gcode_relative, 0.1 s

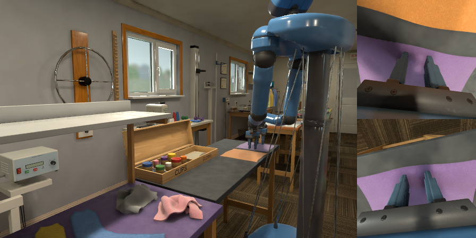R 412 -384 14, 0 -1 -100, -98 -21 0, 33. L 369 -189 14, 0 0 -100, 98 21 0, 34. Base. Camera -563 1421 441, 73 -67 -12, -67 -74 -1

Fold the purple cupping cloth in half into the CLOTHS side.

T1 G91 G1 X0.0 Y0.0 Z0.0 A-0.1 B-0.1 C0.0 S29.9
T2 G91 G1 X0.0 Y0.0 Z0.0 A0.0 B0.0 C0.0 S31.0
